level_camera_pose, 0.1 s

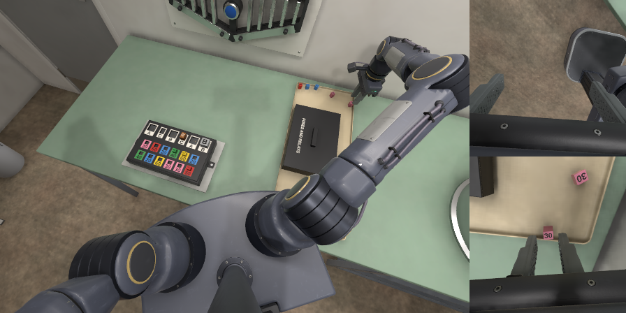R 487 687 562, 0 100 0, 7 0 100, 27. L -496 387 16, 0 100 0, 94 0 35, 110. Base. Head -15 66. Camera 744, 0 91 40, 100 0 0
R622672390500600500507500600027 L376597254500600500594500535110 B500500500 E500500

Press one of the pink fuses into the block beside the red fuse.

R622676391500600500507500600027
